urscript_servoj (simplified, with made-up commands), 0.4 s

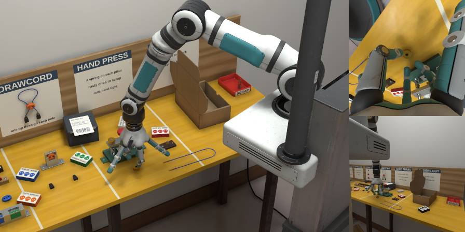R joints -23 64 91 0 25 43, 561 214 52, 0 0 -100, 94 -34 0, 40, tips 0 -28 147, 113 -37 129, 17 23 147, -16 23 147, -112 -36 130. Torso joints 868. Base. Camera -624 1204 1370, 57 -57 -59, -71 -71 0
servoj([-0.4013, 1.1205, 1.5803, 0.0045, 0.4393, 0.7493])
rq_move(190)
set_thumb([0.000, -0.028, 0.147])
set_index([0.113, -0.037, 0.129])
set_middle([0.017, 0.023, 0.147])
set_ring([-0.016, 0.023, 0.147])
set_little([-0.112, -0.036, 0.130])
set_torso([0.868])
set_base([0.000, 0.000, 0.0000])

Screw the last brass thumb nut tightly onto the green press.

servoj([-0.4014, 1.1786, 1.5387, 0.0044, 0.4236, 0.7499])
rq_move(199)
set_thumb([0.000, -0.024, 0.147])
set_index([0.113, -0.036, 0.129])
set_middle([0.015, 0.019, 0.147])
set_ring([-0.014, 0.019, 0.147])
set_base([0.000, 0.000, 0.0003])
